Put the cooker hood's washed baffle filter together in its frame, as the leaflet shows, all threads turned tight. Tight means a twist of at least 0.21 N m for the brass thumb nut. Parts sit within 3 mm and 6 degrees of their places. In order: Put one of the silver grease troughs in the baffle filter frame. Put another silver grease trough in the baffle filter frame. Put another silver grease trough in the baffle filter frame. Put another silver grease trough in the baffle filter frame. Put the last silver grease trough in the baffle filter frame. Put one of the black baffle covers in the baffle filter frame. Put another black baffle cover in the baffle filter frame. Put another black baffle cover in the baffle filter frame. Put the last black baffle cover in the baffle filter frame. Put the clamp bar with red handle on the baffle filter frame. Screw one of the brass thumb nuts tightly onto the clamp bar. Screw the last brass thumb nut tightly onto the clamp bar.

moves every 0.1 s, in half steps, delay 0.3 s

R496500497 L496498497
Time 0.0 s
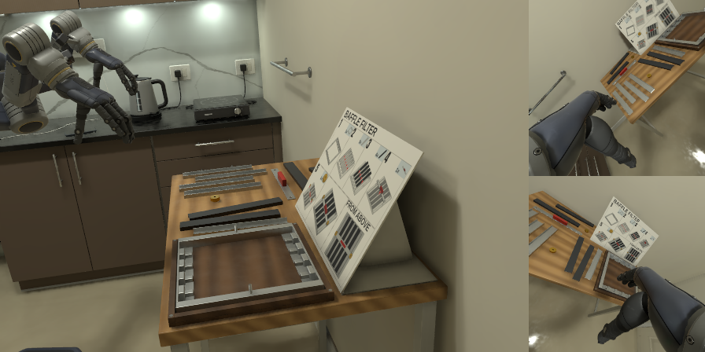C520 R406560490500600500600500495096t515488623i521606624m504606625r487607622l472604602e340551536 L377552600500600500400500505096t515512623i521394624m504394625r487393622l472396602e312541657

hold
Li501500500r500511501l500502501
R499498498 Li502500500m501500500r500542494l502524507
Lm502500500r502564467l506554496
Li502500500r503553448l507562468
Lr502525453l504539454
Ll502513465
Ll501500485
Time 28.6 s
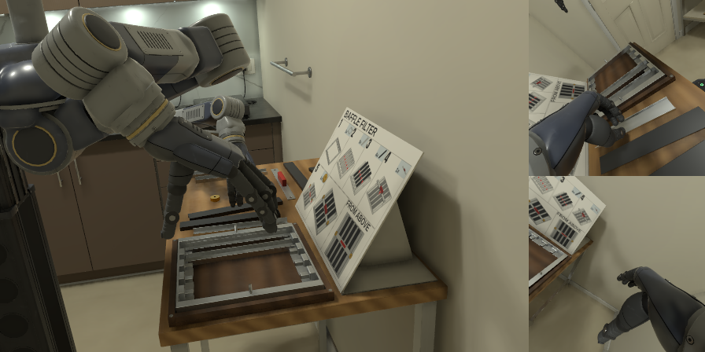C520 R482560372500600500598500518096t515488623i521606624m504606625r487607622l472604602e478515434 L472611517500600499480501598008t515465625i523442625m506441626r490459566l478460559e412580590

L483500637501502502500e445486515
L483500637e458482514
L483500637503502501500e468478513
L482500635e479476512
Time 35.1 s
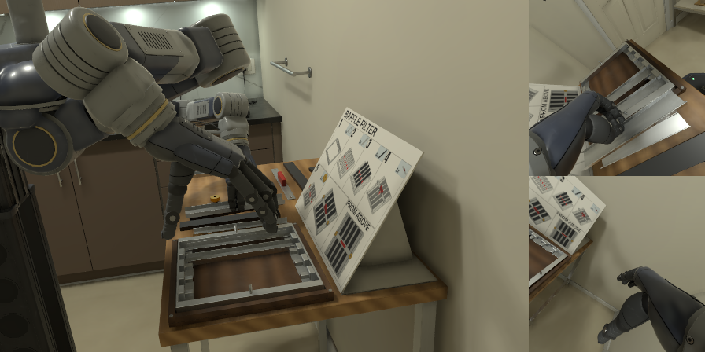C520 R482560372500600500598500518096t515488623i521606624m504606625r487607622l472604602e478515434 L475608489497599515483485597000t515458624i524446625m506447625r490458556l478459551e442570575

L514500391e551482398
L512500419501500497500
L507504450501498497500t500486494i498508497r500499499
L505522478
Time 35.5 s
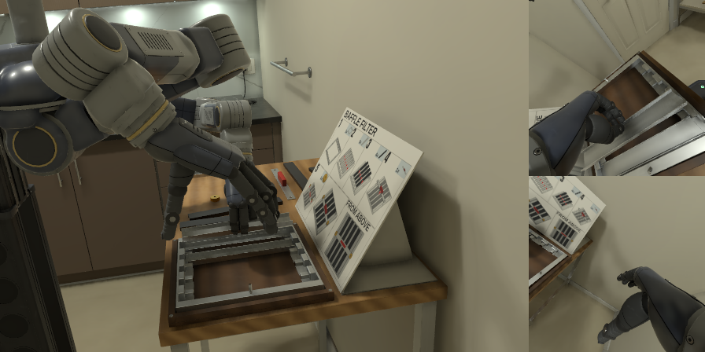C520 R482560372500600500598500518096t515488623i521606624m504606625r487607622l472604602e478515434 L478609461497598518484482597000t515458624i524446625m506447625r490458556l478459551e458565551

L502538495
L499536503
L499526503
hold
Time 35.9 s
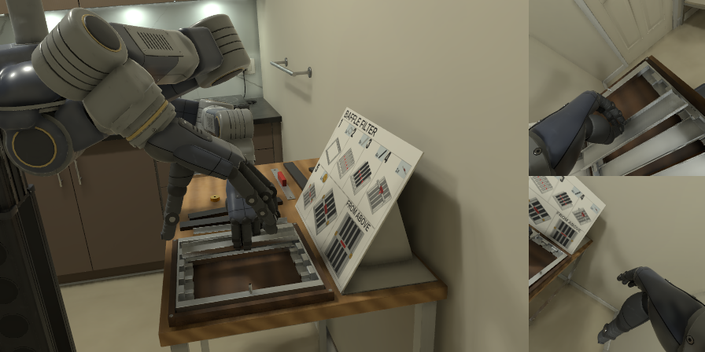C520 R482560372500600500598500518096t515488623i521606624m504606625r487607622l472604602e478515434 L480613454497598519483481597000t515459624i523447625m506447625r490457556l478459551e459566544

L498502501
hold
hold
hold
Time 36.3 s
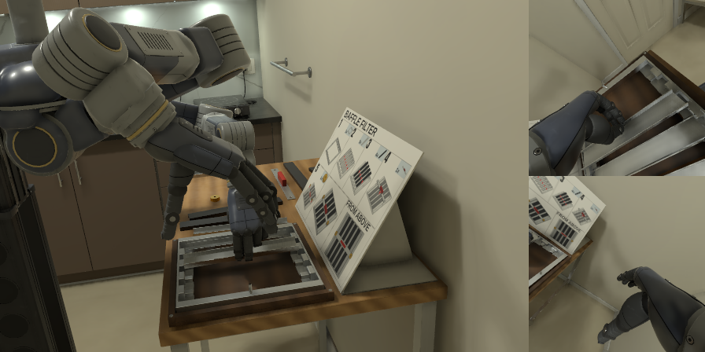C520 R482560372500600500598500518096t515488623i521606624m504606625r487607622l472604602e478515434 L480617454498598519483481597000t515459624i523447625m506447625r490457556l478459551e459569544

hold
L497498504
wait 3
L496510502503504501500
L498520501504506500500
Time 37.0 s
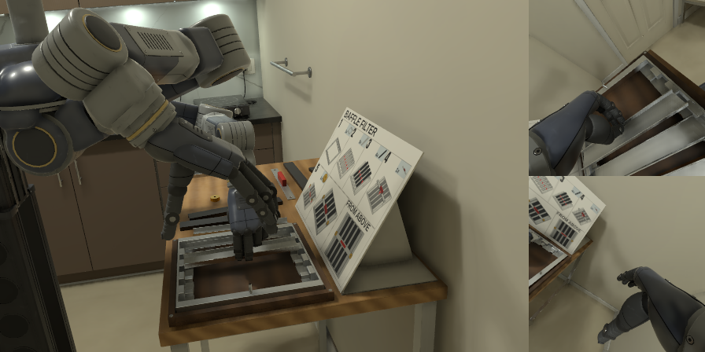C520 R482560372500600500598500518096t515488623i521606624m504606625r487607622l472604602e478515434 L480617454498598519483481597000t515459624i523447625m506447625r490457556l478459551e459569545

L497520499
L499516498
L499508494e503496492
L498502492
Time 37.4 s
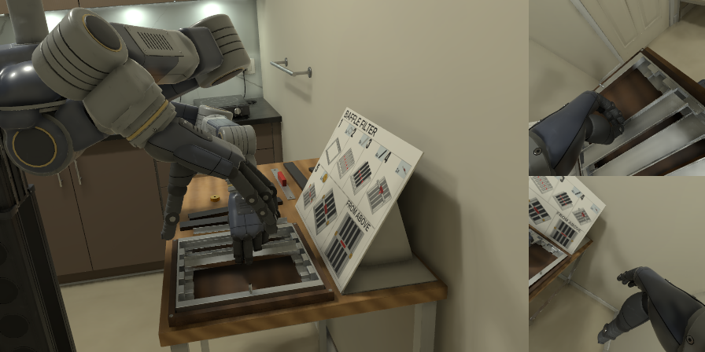C520 R482560372500600500598500518096t515488623i521606624m504606625r487607622l472604602e478515434 L480620454498598521486479597000t515459624i523447625m506447625r490457556l478459551e458570543

L499502498488500497500
L496502506473500495500
L496500511471500496500
L496500511478500495500
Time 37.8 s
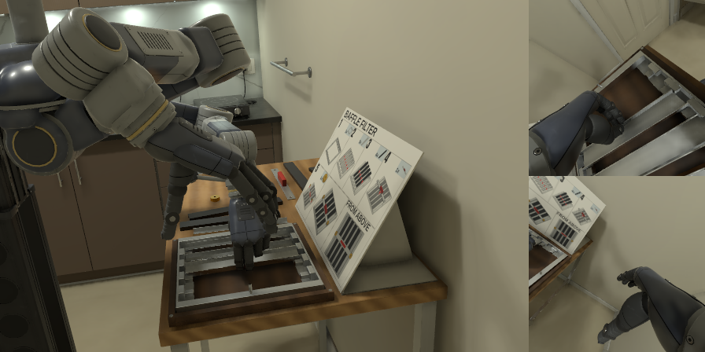C520 R482560372500600500598500518096t515488623i521606624m504606625r487607622l472604602e478515434 L480622453499598517486483597000t515459624i523447624m506447625r490457556l478459551e458571544

L496500506488500497500
hold
hold
hold
